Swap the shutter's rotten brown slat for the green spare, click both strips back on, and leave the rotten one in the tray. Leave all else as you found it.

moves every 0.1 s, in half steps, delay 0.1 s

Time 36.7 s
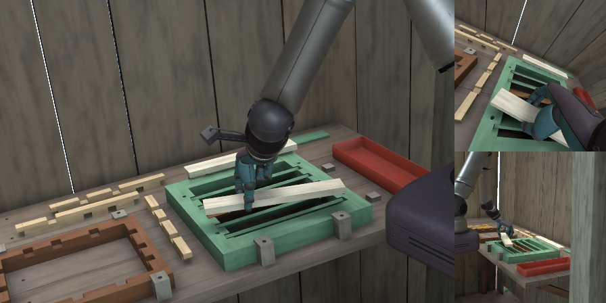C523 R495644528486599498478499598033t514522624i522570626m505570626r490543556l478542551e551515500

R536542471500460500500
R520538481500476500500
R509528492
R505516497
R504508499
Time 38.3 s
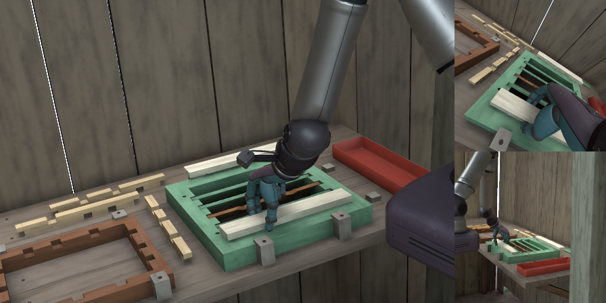C523 R500652524486599495461499592038t514521624i523574626m507574626r490543556l478542551e549519506

Ri501504500m500503500r500499504l500499503
Rt501496501i501499500m500499500r500497504l501498506
R502496499t501492500i501501500m500502500r500498504
R502488499t501491500r500498504l500500503
R502474501502500501500t501493500r500500502l500500502
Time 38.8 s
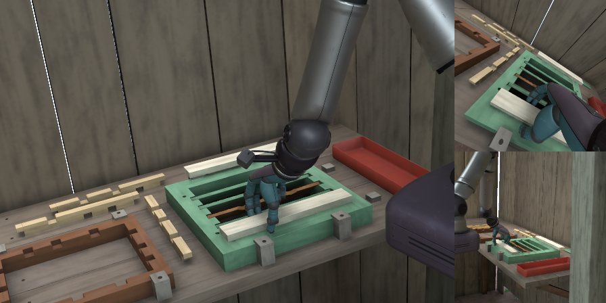C523 R500652524487599495461500592052t515512624i524580625m506580625r490540562l478539557e550519505

R502454507504500501500t500501500r500500502
R507450521512500501500t500514500i500488500m500488500r500501502l501499502
R511458541526502503500
R517478563540502505500t500513500i500488500m500488500
R520498583552504507500t500510500i500495500
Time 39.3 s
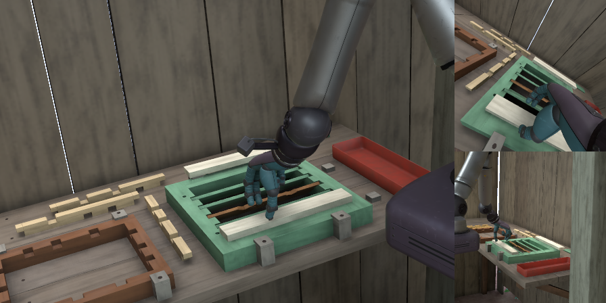C523 R501645527486599501461494592042t515517624i524573625m506573625r490540566l479539560e554514501

R522512590557504506500t500509500i500496500m500495500
R519520587554504507500t500501500m500497499l500500499
R515522571544504505500t501515496i499489498m500489497r500500498l500501498
R510524553530502505500t500504499i499498499m500498499r500499500l500500499
R505522533518502503500t502520494i499491497m500491497r500500498l501500499
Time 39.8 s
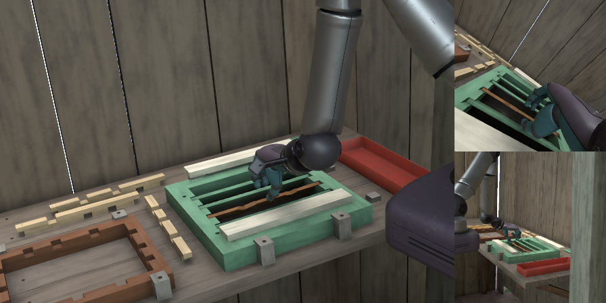C523 R504647547482591538465458584015t516532623i523562624m506562624r490540565l478539559e541527509

R503516518t499495502i500504501m500504502r500500501l501500501
R502510509t500505499i500497500m500497500r500500499l501500500
Rt499489503i501505502m500506502r500500501l500500501
Rt499493502r500500501
Rm500504501
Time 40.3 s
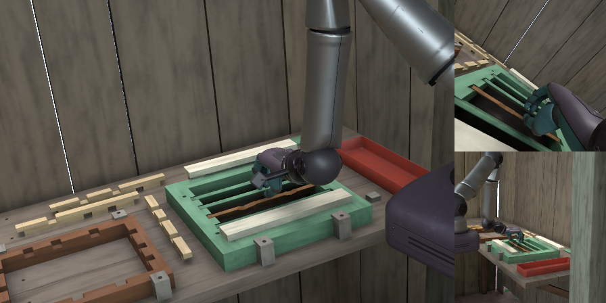C523 R504650551481588543466453581013t516534623i524562625m506562625r490540565l479539559e538531512

hold
Ri500501500
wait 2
R501506502
R500516506
R499526512
R496530513
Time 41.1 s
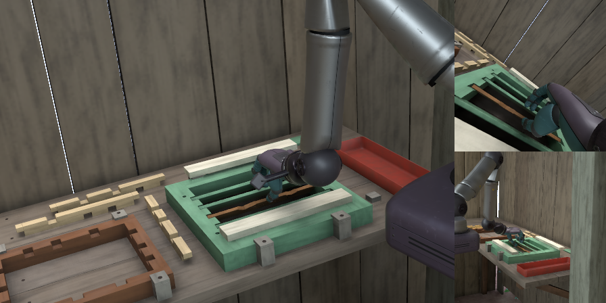C523 R504651551482588543466453581021t515529624i524565625m506565625r490540566l479539560e537533513

R496530513
R497526512
R500518508
R501510504
hold
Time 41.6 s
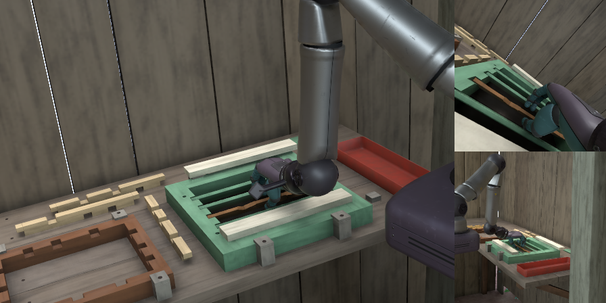C523 R503657554482588543466453581021t515529624i524565625m506565625r490540566l479539560e535537515

R502502499
hold
Rt500505500i500496500m500495500
hold
Rt500505500i500495500m500495500
Rt500505500i500495500m500495500
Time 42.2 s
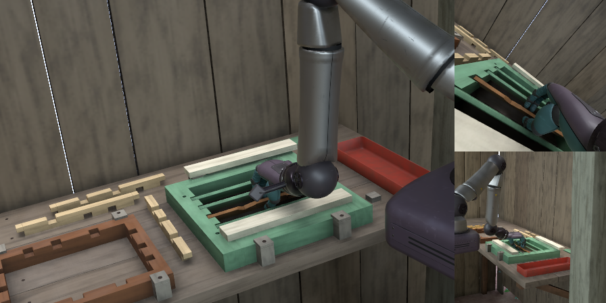C523 R503658554482588543466453581014t515532624i524562625m506561625r490540566l479539560e534538516

Rt500504500i500495500m500495500
Rt500504500i500495500m500495500
Rt500503499i499498499m500498499
Rt501512496i498495498m500495497r500500498l500500498
Rt502519492i498492496m499491495r500500497
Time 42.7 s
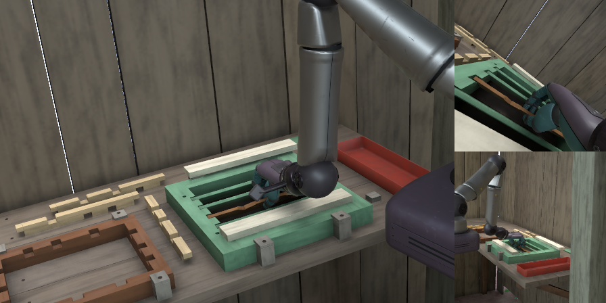C523 R503657554482588543466453581006t515537624i524557625m506557626r490540566l479539559e534538516

Rt503521491i498490496m499490494l501500497
R503496497m499489495r500500497
R505490491r500500497l501501497
R509482484t502519492
R511474476r500500497l500500498
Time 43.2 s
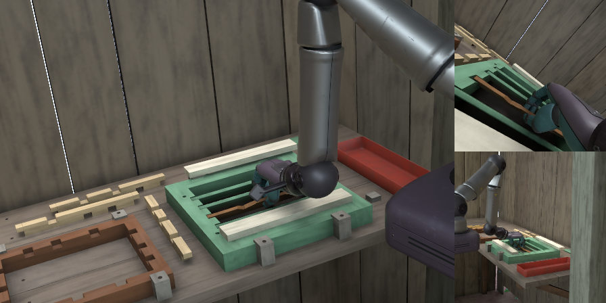C523 R503657553481588543466453581004t515538624i523557625m506557625r490540561l479540555e534538515

R515466469l500500498
R517458463r500501497l500500498
R519452464
R515444471r500501498l500501498
R509444482
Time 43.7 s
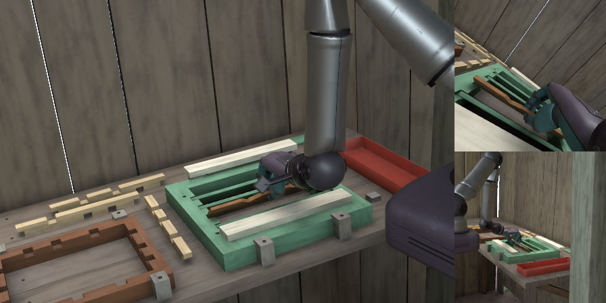C523 R506649547481588543466453581003t515539623i523557625m506557625r490541558l479540552e537531511

R505450491
R503462497t502518493i498489496r499501499l500501499
R502476501
hold
Rm499488494r500502500
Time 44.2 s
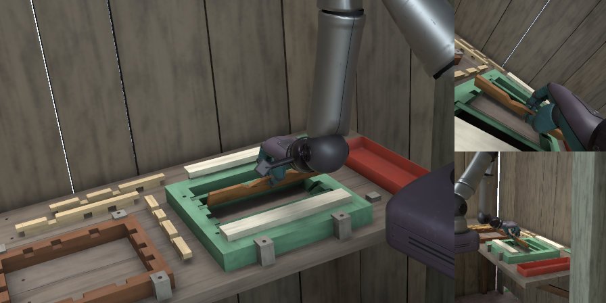C523 R506641545482588543466453581003t515539623i523557625m506557626r490542556l478542551e544522505

hold
hold
R517492507500508500500
R533486516500518500500
R559480532502536501500
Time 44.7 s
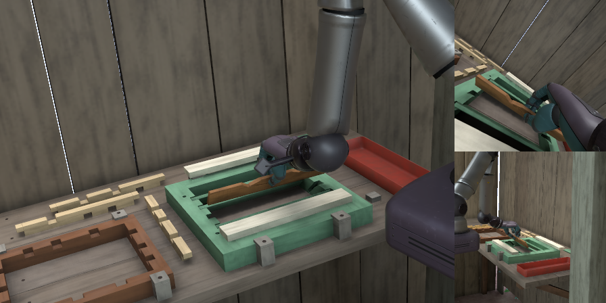C523 R508640546483588544469453583003t515539623i523557625m505557625r490543556l478542551e545522505

R585476545504554501500
R604480557504568499500
R613486564504574499500
R616494567504576499500
R619498570506578500500
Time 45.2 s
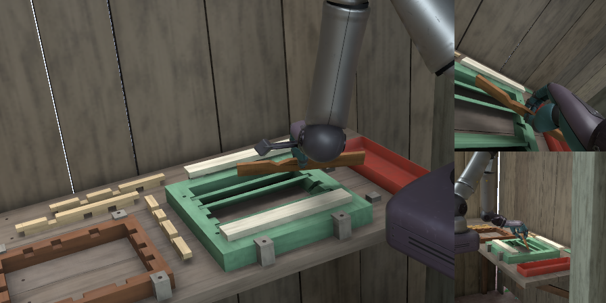C523 R528637558504587549507451587003t515539623i523557625m505557625r490543556l478542551e547520506

R621498571507578498500
R619500570505578497500
R617498569505578497500t501517493
R617500569503578497500
R615504569504576495500
